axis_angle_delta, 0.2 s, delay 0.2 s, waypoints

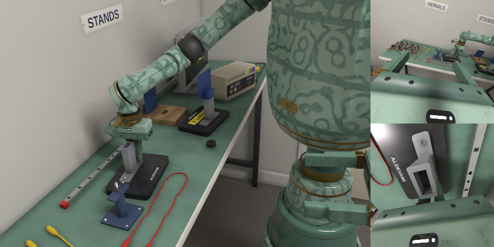R 497 -235 41, 1 -1 -100, 79 -61 1, 10. L 343 292 257, 74 -67 -12, -67 -74 -2, 110. Base. Camera 645 570 567, -32 -82 -47, -92 39 -7

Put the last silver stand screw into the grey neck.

right position: 0.1 -0.2 -0.2; rotation: 0.64 0.77 -0.05 0.2; gripper: 0.0
left position: 0.1 0.0 0.0
base: 0.0 0.0 0.0
